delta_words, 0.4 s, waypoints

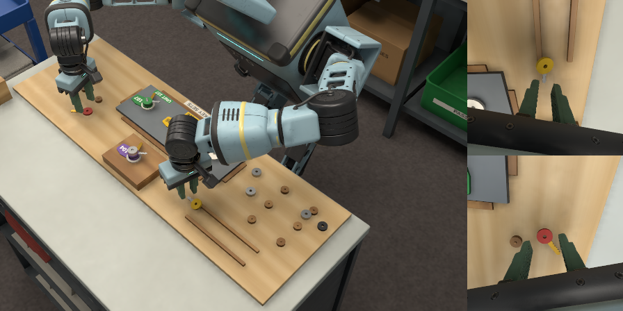R -409 1047 1083, 0 100 0, -42 0 -91, 42. L -112 1048 782, -3 100 7, -86 2 -51, 20. Base. Camera 1097, 0 76 65, 100 0 0

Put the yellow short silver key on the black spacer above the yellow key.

R right 0 L right 2 away 2 tipnear 4 ccw 13 tipright 2
